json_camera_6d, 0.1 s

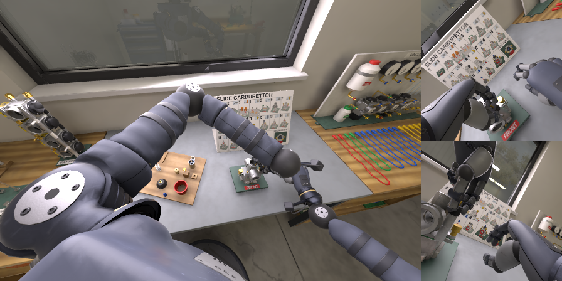R 317 127 637, -16 -5 99, 5 -100 -4, 23, tips 15 28 124, 24 66 125, 6 66 126, -10 40 66, -21 39 60. L 215 112 575, 0 67 74, -10 74 -67, 15, tips 15 -31 124, 24 -61 126, 7 -62 125, -10 -40 66, -21 -40 59. Base. Head 32 48. Camera 631, 0 -67 -74
{"right": {"position": [0.317, 0.127, 0.637], "rotation": [-0.985, -0.046, -0.163, 0.053, -0.998, -0.041], "gripper": 0.023, "thumb": [0.015, 0.028, 0.124], "index": [0.024, 0.066, 0.125], "middle": [0.006, 0.066, 0.126], "ring": [-0.010, 0.040, 0.066], "little": [-0.021, 0.039, 0.060]}, "left": {"position": [0.215, 0.112, 0.575], "rotation": [0.995, 0.070, -0.065, -0.096, 0.740, -0.665], "gripper": 0.015, "thumb": [0.015, -0.031, 0.124], "index": [0.024, -0.061, 0.126], "middle": [0.007, -0.062, 0.125], "ring": [-0.010, -0.040, 0.066], "little": [-0.021, -0.040, 0.059]}, "base": [0.000, 0.000, 0.000], "head": [0.566, 0.838]}

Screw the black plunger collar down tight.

{"right": {"position": [0.317, 0.127, 0.637], "rotation": [-0.985, -0.046, -0.163, 0.053, -0.998, -0.041], "gripper": 0.023, "thumb": [0.014, 0.028, 0.124], "index": [0.023, 0.066, 0.125], "middle": [0.005, 0.066, 0.126], "ring": [-0.010, 0.040, 0.066], "little": [-0.022, 0.039, 0.060]}, "left": {"position": [0.215, 0.112, 0.575], "rotation": [0.998, 0.044, -0.042, -0.061, 0.742, -0.667], "gripper": 0.010, "thumb": [0.015, -0.034, 0.125], "index": [0.024, -0.059, 0.126], "middle": [0.007, -0.060, 0.125], "ring": [-0.010, -0.040, 0.066], "little": [-0.021, -0.039, 0.060]}, "base": [0.000, 0.000, 0.000], "head": [0.565, 0.838]}
